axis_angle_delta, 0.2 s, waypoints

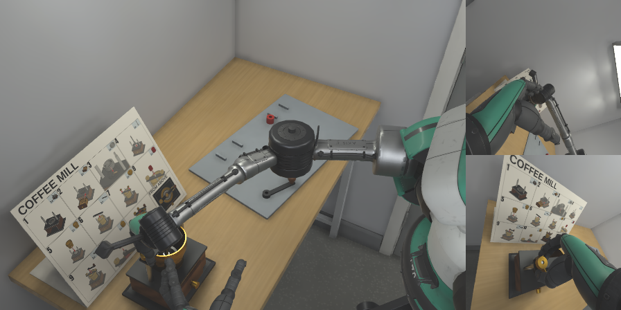R 641 -115 190, 0 0 -100, 44 -90 0, 28, tips 13 25 124, 24 69 125, 7 68 125, -10 41 57, -22 40 52. L 498 56 396, -4 -98 17, -99 6 12, 96, tips 15 12 123, 21 -106 124, 4 -106 125, -13 -107 122, -28 -104 102. Base. Camera 448 534 1096, 1 -73 -69, -100 -1 0

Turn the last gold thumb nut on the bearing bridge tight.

right position: 0.0 0.0 0.1; rotation: 0.00 0.00 1.00 8.0; gripper: 3.0; thumb: 0.0 -0.1 0.0; index: 0.0 -0.1 0.0; middle: 0.0 0.0 0.0; ring: 0.0 0.0 0.0; little: 0.1 0.0 0.1
left position: 0.0 0.0 0.0
base: 0.0 0.0 0.0
